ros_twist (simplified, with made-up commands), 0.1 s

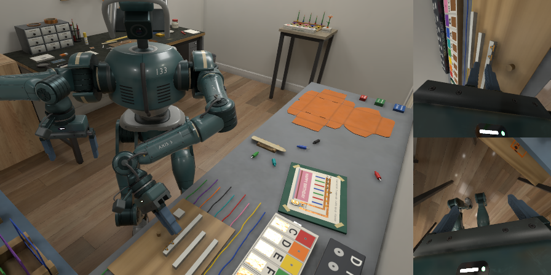R 364 -204 132, 0 0 -100, 0 -100 0, 110. L 592 75 46, 54 54 -64, -50 -41 -76, 14. Base. Camera 1031 80 635, -81 13 -57, 14 99 3

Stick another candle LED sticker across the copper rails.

right_twist: {linear: {x: 0.000, y: 0.000, z: 0.000}, angular: {x: 0.00, y: 0.00, z: 0.00}}
right_gripper: {position: 0.110}
left_twist: {linear: {x: -0.022, y: 0.136, z: 0.048}, angular: {x: -0.11, y: 0.11, z: -0.26}}
left_gripper: {position: 0.008}
cmd_vel: {linear: {x: 0.000, y: 0.000}, angular: {z: 0.00}}
